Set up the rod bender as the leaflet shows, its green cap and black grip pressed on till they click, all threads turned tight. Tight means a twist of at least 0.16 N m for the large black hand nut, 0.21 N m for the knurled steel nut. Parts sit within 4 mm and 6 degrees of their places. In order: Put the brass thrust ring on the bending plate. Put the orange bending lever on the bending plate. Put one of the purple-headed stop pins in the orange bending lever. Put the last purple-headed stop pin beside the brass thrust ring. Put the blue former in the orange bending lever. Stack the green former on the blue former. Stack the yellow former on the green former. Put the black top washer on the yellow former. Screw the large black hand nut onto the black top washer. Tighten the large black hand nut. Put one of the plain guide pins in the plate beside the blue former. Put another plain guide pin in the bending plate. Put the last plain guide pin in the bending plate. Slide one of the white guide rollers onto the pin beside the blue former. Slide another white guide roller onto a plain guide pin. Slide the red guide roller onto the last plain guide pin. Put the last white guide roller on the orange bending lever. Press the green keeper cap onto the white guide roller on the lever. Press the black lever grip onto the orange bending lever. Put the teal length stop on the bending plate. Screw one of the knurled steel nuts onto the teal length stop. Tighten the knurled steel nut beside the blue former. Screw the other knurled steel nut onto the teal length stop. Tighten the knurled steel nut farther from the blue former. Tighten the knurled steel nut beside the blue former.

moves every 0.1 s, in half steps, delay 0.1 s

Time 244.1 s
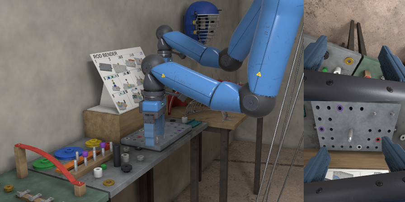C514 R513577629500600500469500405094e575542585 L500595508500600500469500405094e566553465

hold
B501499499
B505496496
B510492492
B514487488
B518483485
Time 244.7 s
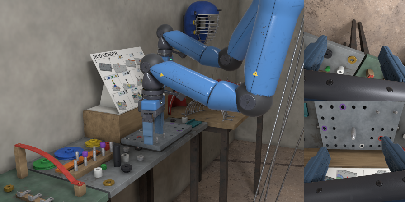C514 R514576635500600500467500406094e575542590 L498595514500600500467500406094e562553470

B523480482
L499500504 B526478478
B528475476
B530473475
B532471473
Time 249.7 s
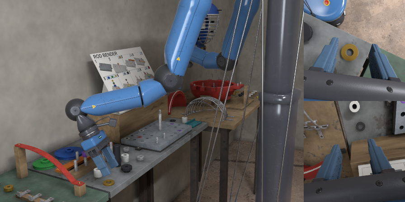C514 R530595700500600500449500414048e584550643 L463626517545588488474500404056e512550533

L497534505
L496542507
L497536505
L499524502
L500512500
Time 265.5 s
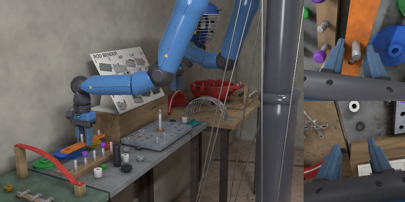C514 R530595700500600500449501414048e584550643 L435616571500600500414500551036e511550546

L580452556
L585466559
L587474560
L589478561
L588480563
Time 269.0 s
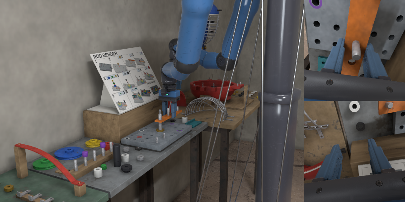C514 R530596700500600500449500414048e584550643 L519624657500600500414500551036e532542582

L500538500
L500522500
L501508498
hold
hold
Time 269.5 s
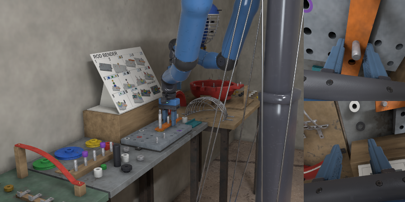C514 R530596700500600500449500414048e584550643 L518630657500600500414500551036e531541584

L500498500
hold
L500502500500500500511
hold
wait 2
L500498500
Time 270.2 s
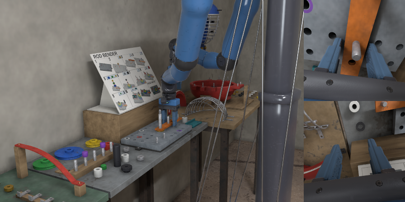C514 R530596700500600500449500414048e584550643 L518630657500600500414500551047e531540585

L500486500
L501470498
L497448493500496500500
L493430486500490500491
L482426466500486500500
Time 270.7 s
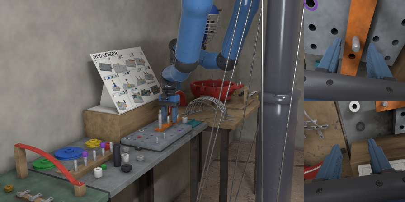C514 R530596700500600500449500414048e584550643 L518621657500600501413500549047e532544579

L469430446498484499500
L458446429498484499500
L452462417498486499500
L449480411497488501500
L447490410499488502500
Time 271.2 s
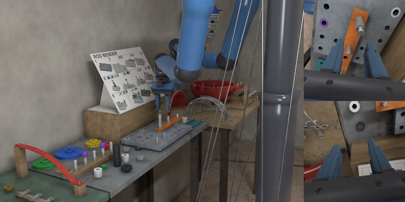C514 R530596700500600500449500414048e584550643 L508606639501600501407500536038e532551560

L447498410500490500500
L449502411498490499500
L446506411499490502500
L444506410499490502500
L445506413499492502500
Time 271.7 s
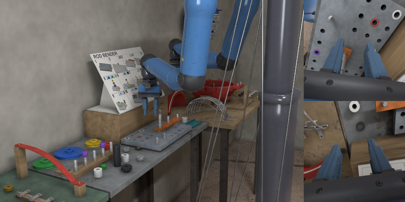C514 R530596700500600500449500414048e584550643 L493606614500600501404500527038e535554544

L443506416499492502500
L440506417498490499500
L437504417498488499500
L432504421499488502500
L427506425499486502500
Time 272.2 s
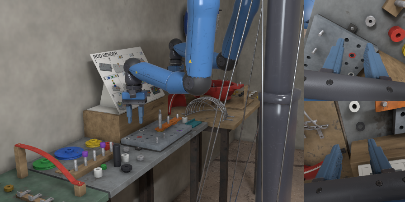C514 R530595700500600500449500414048e584550643 L477608590501600501401501517038e537555538

L423506432499486502500
L418506439499488502500
L418508443499490502500
L425510450497490501500
L442512464497490501500
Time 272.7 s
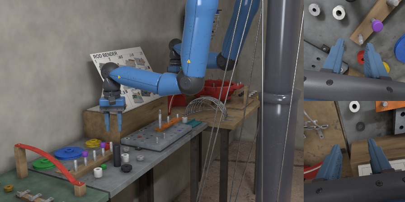C514 R530595700500600500449500414048e584550643 L456610572501600501400501506038e528554541

L462514477499492502500
L483510489
hold
hold
L499510502
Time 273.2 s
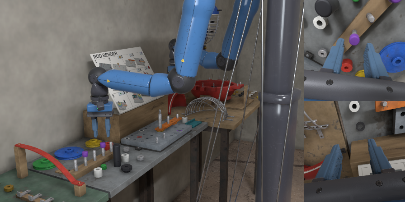C514 R530595700500600500449500414048e584550643 L449612568500600500400500501038e524553542

L499522502500498500500
L499536502
L501544503
L502538501
L500526500
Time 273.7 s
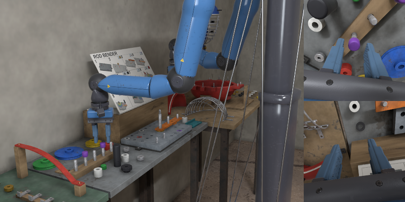C514 R530596700500600500449500414048e584550643 L449621568500600500400500500038e523553542

L500514500
hold
hold
L500498500500500500462
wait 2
L501500498
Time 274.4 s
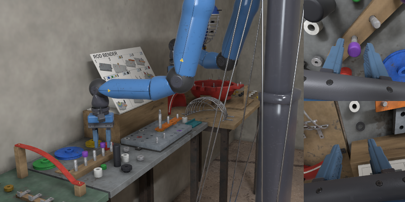C514 R530596700500600500449500414048e584550643 L449623569500600500400500500038e523553542

hold
hold
hold
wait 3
L500486500
L500468500
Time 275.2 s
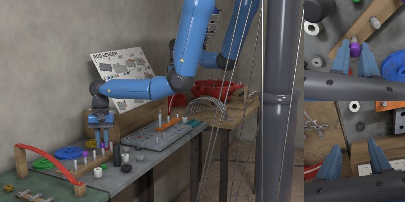C514 R530596700500600500449500414048e584550643 L449623568500600500400500500020e523553542

L502446501
L504430508
L514428529
L526436551500500500500
L537452570
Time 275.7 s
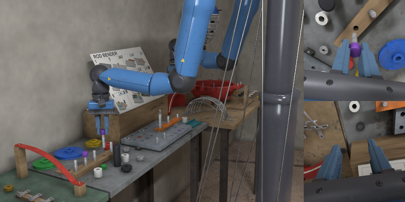C514 R530595700500600501449500414048e584550643 L451607573500600500400500500020e525553543

L544466585
L547478591
L548486594
L549490593
L553492590
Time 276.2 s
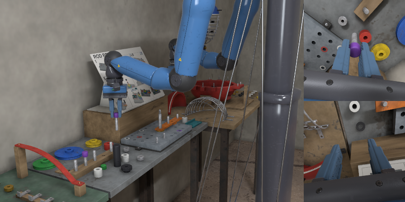C514 R530596700500600500449500414048e584550643 L463599597500600500400500500020e525553549

L556492590
L558492586
L562492584
L564492584
L567492580
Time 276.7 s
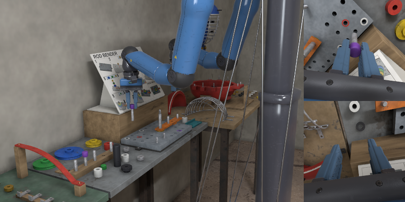C514 R530596700500600501449501414048e584550643 L479597622500600500400500500020e525551558

L569492577
L573490575
L577492573
L579494569
L577498568
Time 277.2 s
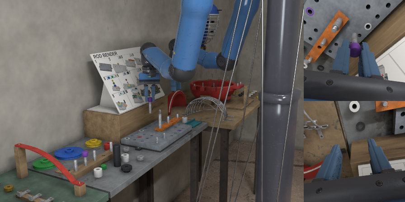C514 R530596700500600500449501414048e584550643 L500595643500600500400500500020e528547570

L577508568
L575518564
L564536555
L549552542
L528550523
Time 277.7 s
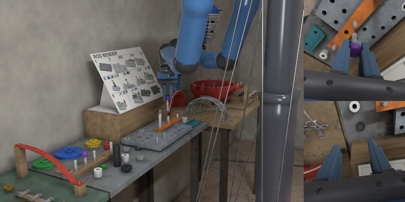C514 R530596700500600500449500414048e584550643 L519601660500600500400500500020e533542583

L511540509
L500522500
L498506499
hold
L500498500
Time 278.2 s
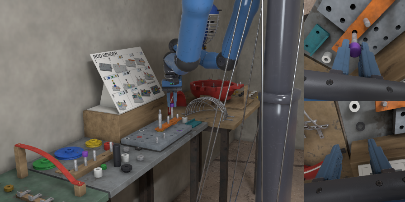C514 R530595700500600500449500414048e584550643 L522609663500600500400500500020e533541584

hold
hold
L499510502
L497520501
L498524499
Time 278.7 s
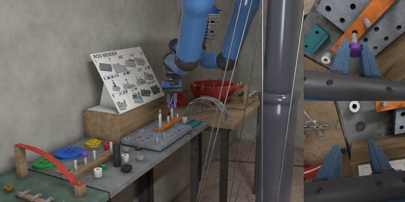C514 R530596700500600500449500414048e584550643 L522611663500600500400500500020e533541584

L500526500
L500532500
L500538500
L500532500
L500522500
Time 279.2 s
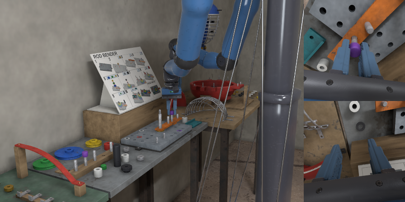C514 R530596700500600500449500414048e584550643 L522620663500600500400500500020e533539587

hold
hold
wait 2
L500500500500500500513
hold
hold
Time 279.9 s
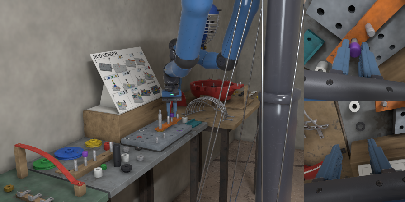C514 R530596700500600500449500414048e584550643 L522621663500600500400500500020e533539587

hold
hold
hold
L501492498
L501478498
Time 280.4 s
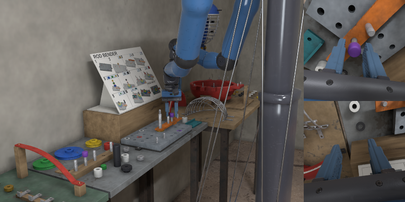C514 R530596700500600500449500414048e584550643 L522621663500600500400500500033e533539587

L498456496500494500500
L492432490500486500500
L480424472500478500505
L464426450500472500500
L450442431498472499500
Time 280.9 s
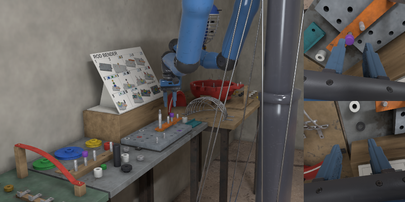C514 R530596700500600500449500414048e584550643 L517603657500600501401500485037e532545578

L441464420498476499500
L437484415500478500500
L434496411499480502500
L434504411497482501500
L435508414498482499500
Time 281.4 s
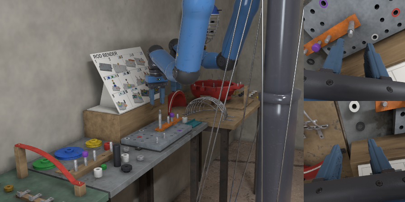C514 R530595700500600500449500414048e584550643 L500599633500600501406500465038e530551560

L435510414500480500500
L434512411499480502500
L434512411499482502500
L435512414499482502500
L435512414499480502500
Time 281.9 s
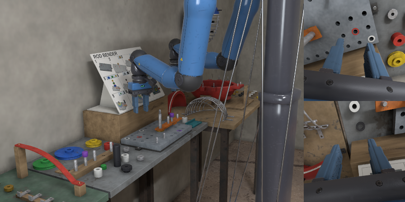C514 R530595700500600500449500414048e584550643 L482602609500600501414500448038e531554547

L435510414498480499500
L435510414498482499500
L435512414499482502500
L435512414499480502500
L433510412499480502500
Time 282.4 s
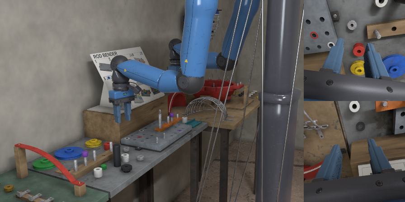C514 R530596700500600500449500414048e584550643 L464605584501600501426501433038e531554542

L433510412499484502500
L433512412499486502500
L433512412497488501500
L435514414497488501500
L436514416499484502500
